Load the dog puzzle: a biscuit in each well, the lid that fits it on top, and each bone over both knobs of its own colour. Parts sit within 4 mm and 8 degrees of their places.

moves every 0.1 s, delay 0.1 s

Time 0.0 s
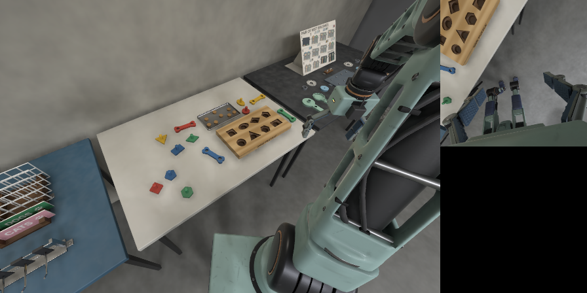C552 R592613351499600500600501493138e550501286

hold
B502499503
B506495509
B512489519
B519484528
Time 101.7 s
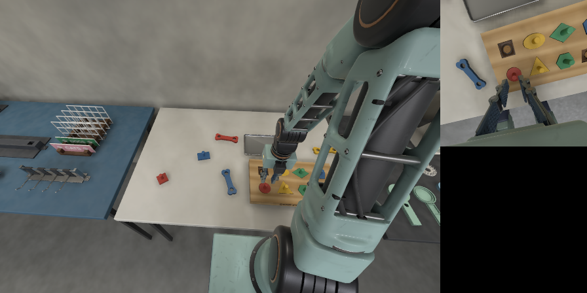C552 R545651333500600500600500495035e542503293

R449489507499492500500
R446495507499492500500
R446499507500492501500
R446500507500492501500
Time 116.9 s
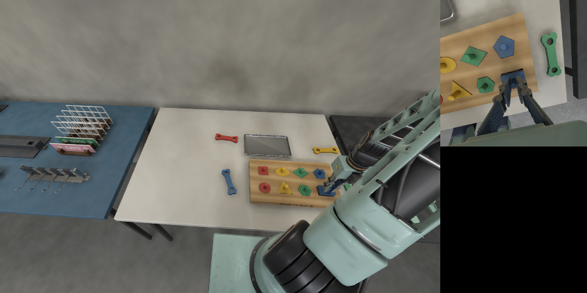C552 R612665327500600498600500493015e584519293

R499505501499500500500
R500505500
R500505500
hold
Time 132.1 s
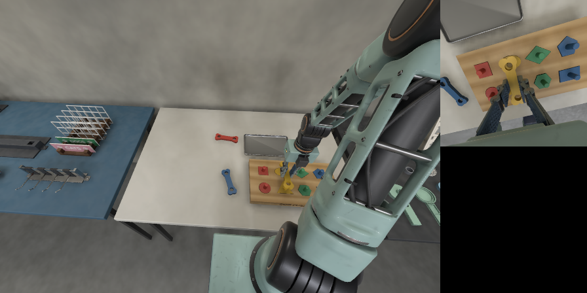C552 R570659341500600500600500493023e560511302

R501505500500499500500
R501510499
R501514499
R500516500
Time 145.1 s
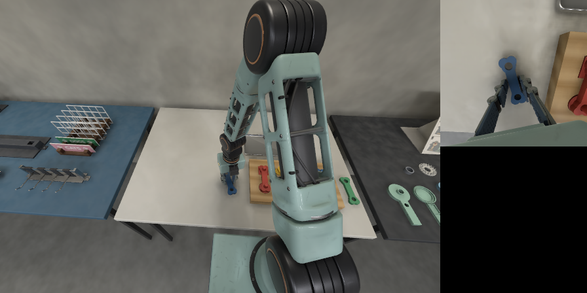C552 R510678343500600499597500526024e522524320

hold
hold
hold
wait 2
R501490500
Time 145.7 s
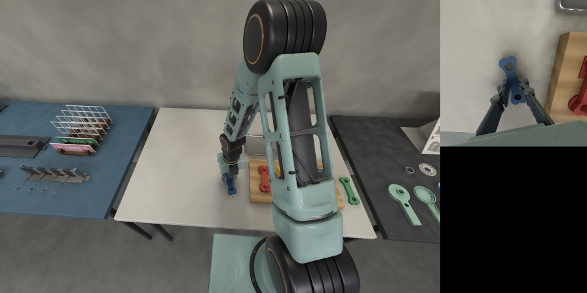C552 R510678343500600499597500526023e522524320

R504480500500501500500
R516470499500503500500
R530466498500504500500
R541468498500505500500
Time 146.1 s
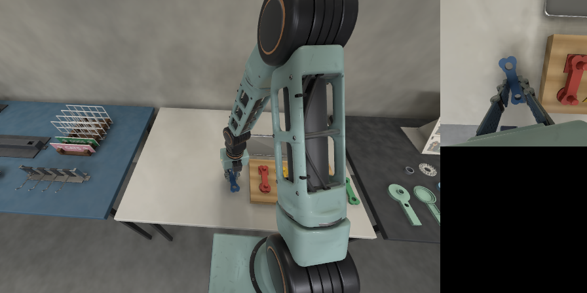C552 R515668343500600500597500523023e527518315

R547476497500505500500
R549482498499504500500
R552484498499504500500
R552488498500504499500
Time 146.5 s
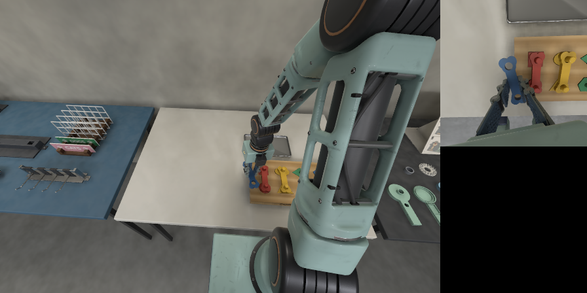C552 R538657342499600500599501516023e545509303

R553490498500505499500
R552492497500505499500
R553493498500505499500
R554494498500504499500e527501489
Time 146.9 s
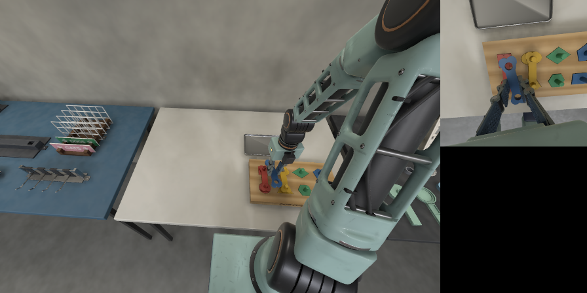C552 R561653341500600500600500509023e556508297

R553496498500504499500e527503491
R553498497500505500500e524505493
R553499497500505500500e523507495
R554501498500504499500e524508496
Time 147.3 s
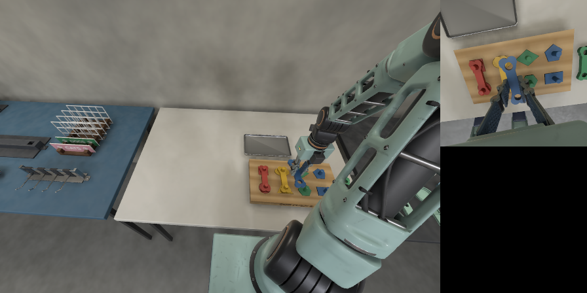C552 R582652340499600500600501503023e565509294

R553503498500504499500
R553506498500504499500
R550510497500504499500
R537514498500504499500
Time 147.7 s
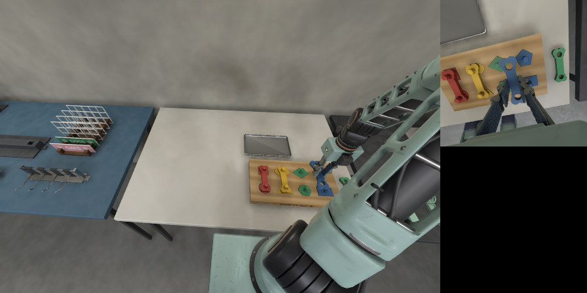C552 R604654339499600500600501497023e576514293

R522514499500503499500
R509509500
hold
hold
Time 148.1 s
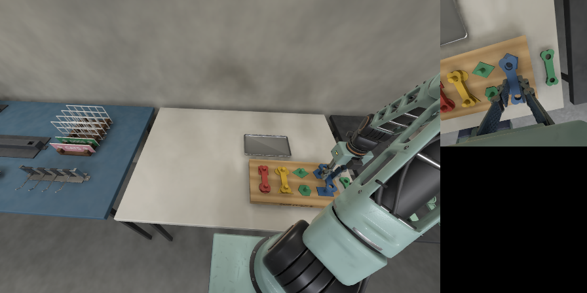C552 R613659338500600500600500493023e583519294

hold
hold
R500500500
R500502500
R500507500
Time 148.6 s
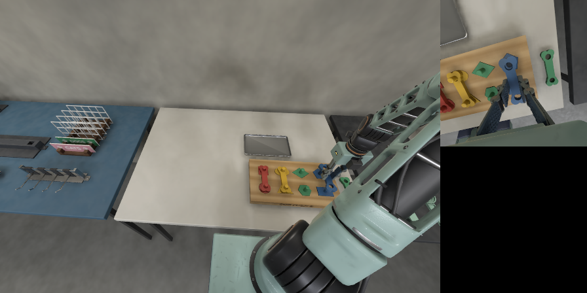C552 R613659338500600500600500493023e583519294

R500512500
R500516500
R500518500
R500518500
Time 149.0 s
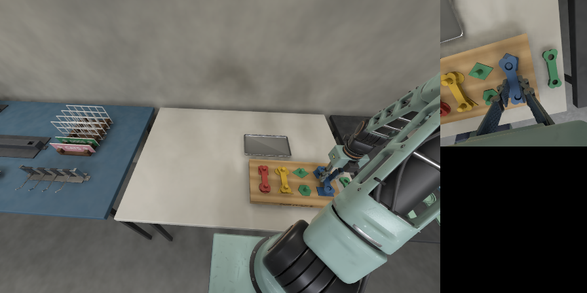C552 R613665338500600500600500493023e586523298

R499514500
hold
hold
hold
R500500500500500500511
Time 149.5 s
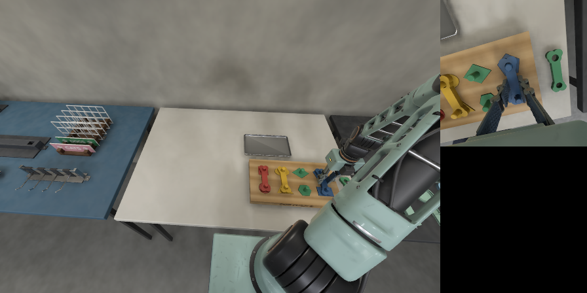C552 R613669338500600500600500493023e587525299

hold
hold
hold
hold
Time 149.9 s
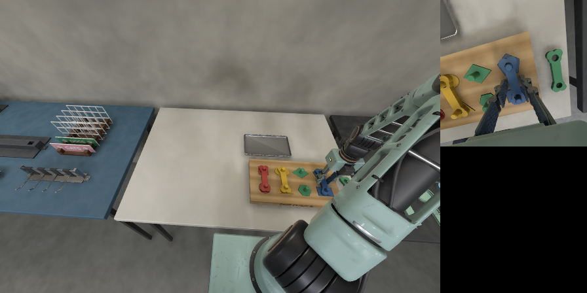C552 R613669338500600500600500493034e587525299

hold
R501491500
R503482499
R515480497
R530484494500499500512
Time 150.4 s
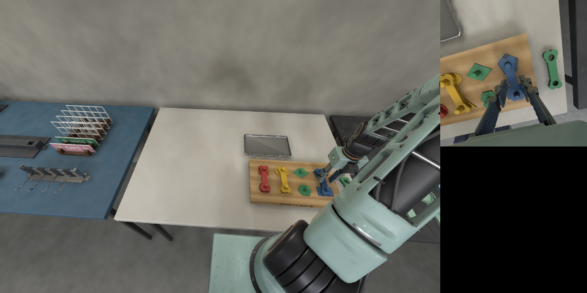C552 R615663338500600500600500493034e586522296

R542493492500498500500
R546502491
R546510492500499500500
R542514493500499500500
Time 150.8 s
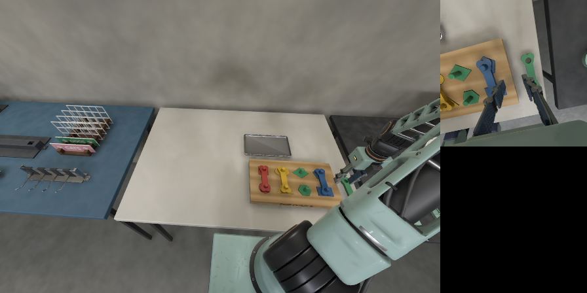C552 R632662335500600500600500495046e592525292

R530516494500499500500
R516515497500499499500
R506509499500499499500
hold
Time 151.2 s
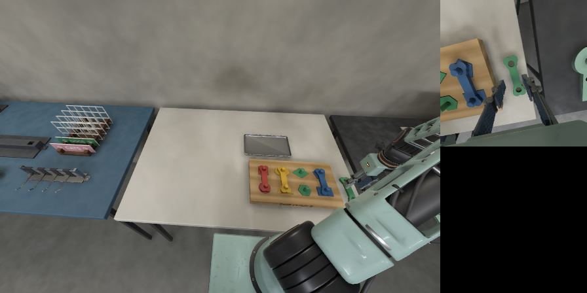C552 R643668332500600500600500497046e600533291

hold
hold
R501512499500500500488
R503523498
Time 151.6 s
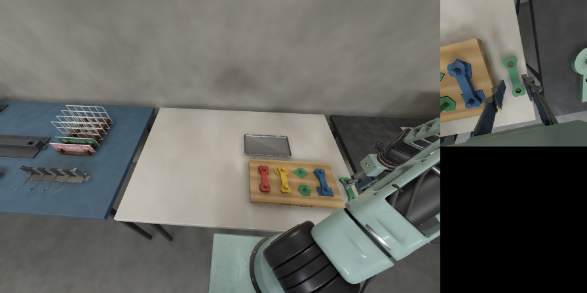C552 R643669333500600500600500497046e601534291

R503523498
R501515499
R500508500
hold
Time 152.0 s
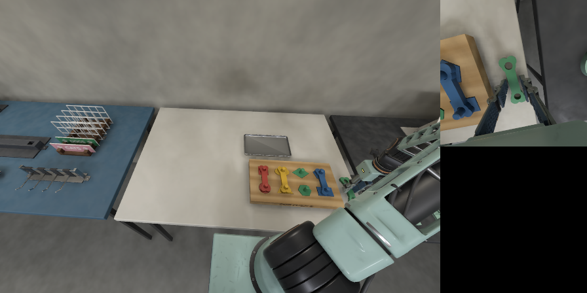C552 R644677332499600500600501497034e604540293

hold
R499500500500501500484
hold
R500500500
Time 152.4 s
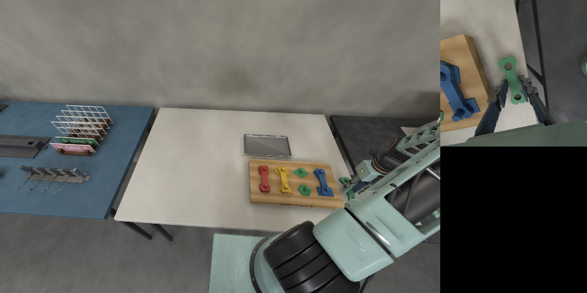C552 R644678332500600500600500496030e604540293

hold
hold
hold
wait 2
R499491500
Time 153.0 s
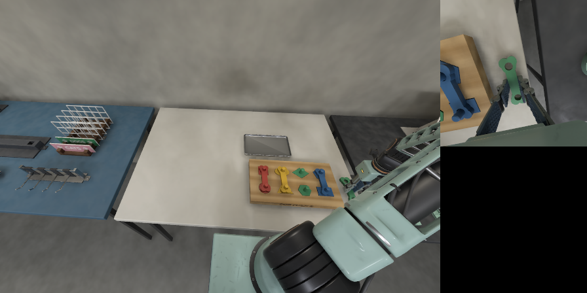C552 R644678332500600500600500496023e604540293

R497480500
R488469502
R476464504
R464467506500501500500
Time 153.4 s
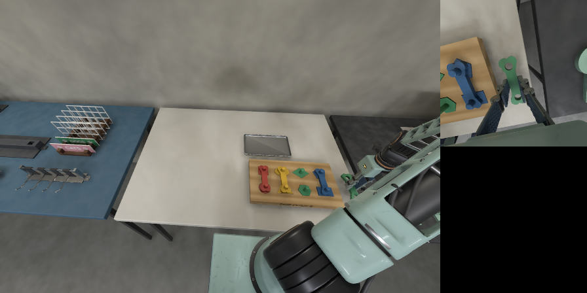C552 R639666333500600500600500496023e598530291

R457473506
R453480507
R451485507500501501500
R450490507
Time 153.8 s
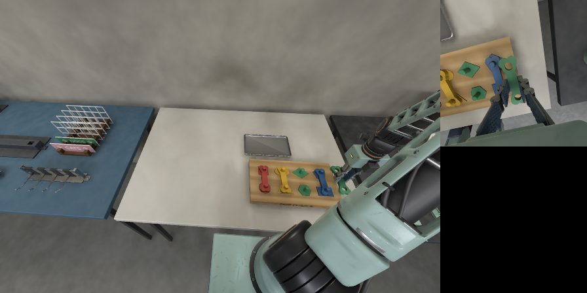C552 R619657336501600500600499495023e585519292

R448494508500501501500
R449499508499501501500
R453504507
R464509505500501500500
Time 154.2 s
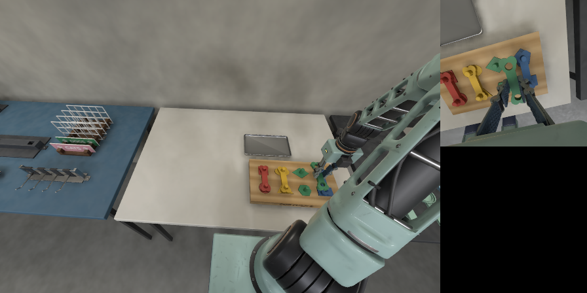C552 R600656339500600500600500494023e576514294

R479511503
R491507501
R498503501500500501500
hold
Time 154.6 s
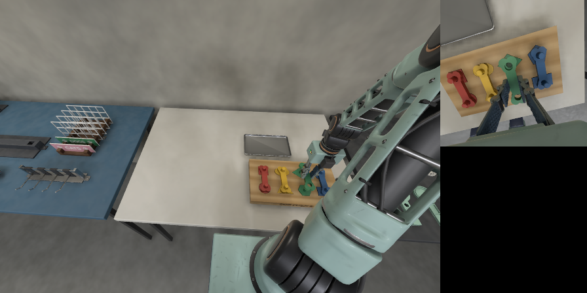C552 R591659340501600500600499493023e571514298

hold
R500505500
R500510500
R500514500
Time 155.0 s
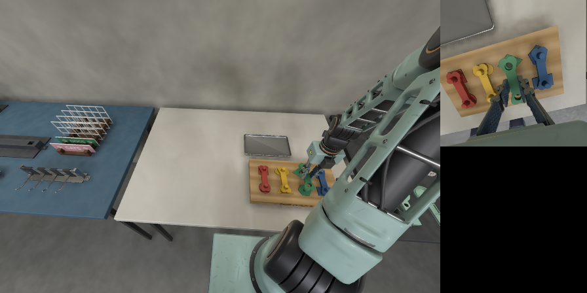C552 R592661340500600500600500493023e573516300

R501516500
R500518500
R500516500
R500510500
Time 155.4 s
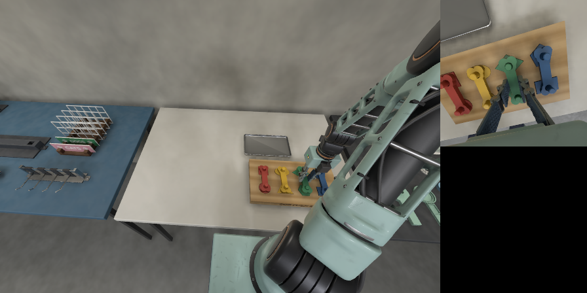C552 R592668340500600500600500493023e575519303

hold
hold
R500500500500500500511
hold
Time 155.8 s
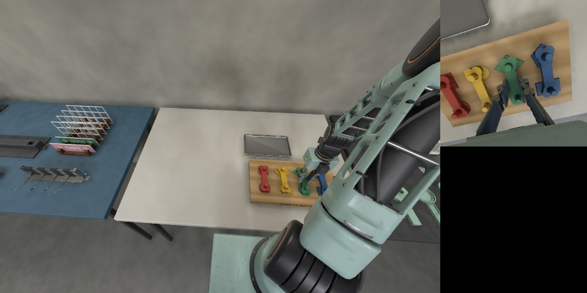C552 R592669340500600500600500493023e575521305

hold
hold
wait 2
R500489500
R500475499500500500540
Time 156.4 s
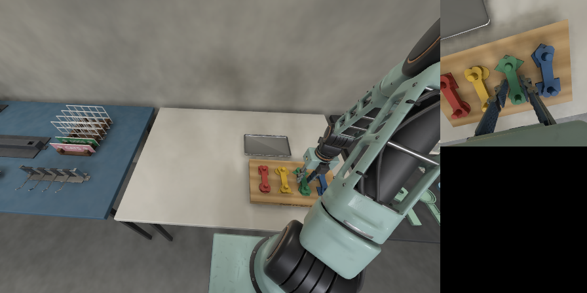C552 R592669340500600500600500493034e575521305

R498460498500500500540e489476472
R496451495500500500540
R492448487500500500540
R486453479500500500540
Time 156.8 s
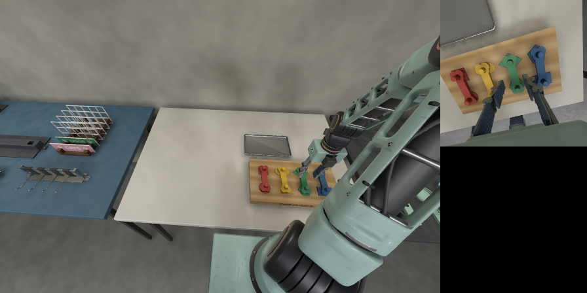C552 R591654339500600500600500493056e570511294

R485464478500500501540
R488477481499500501540
R493489489499500501540
hold
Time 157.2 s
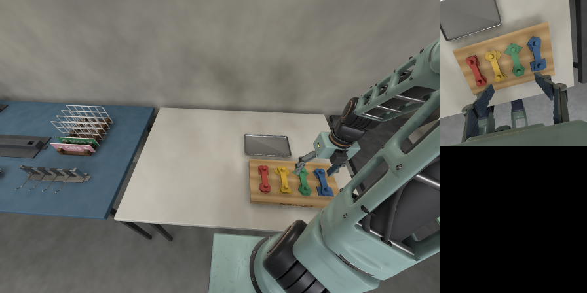C552 R586638330500600500600500493112e559501279

R500500500
hold
hold
hold
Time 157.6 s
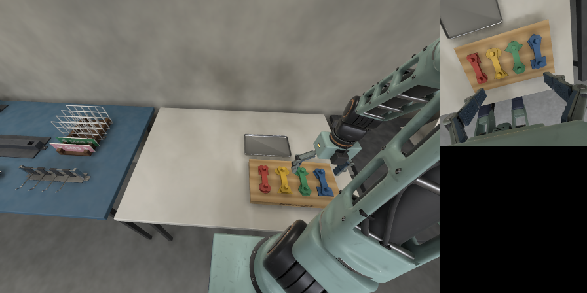C552 R585637329500600500600500493138e558501278

hold
hold
hold
hold
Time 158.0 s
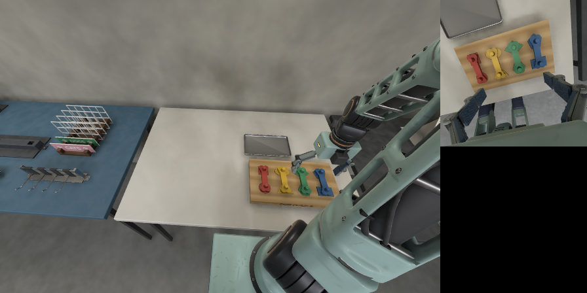C552 R585637329500600500600500493138e558501278

hold
hold
hold
hold
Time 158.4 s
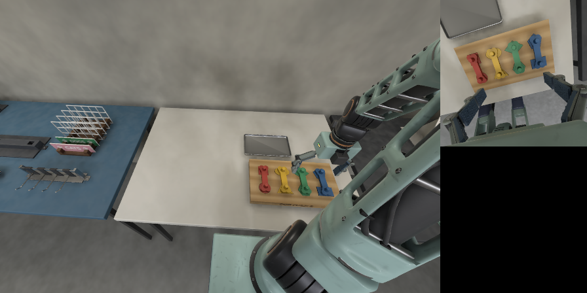C552 R585637329500600500600500493138e558501278

done
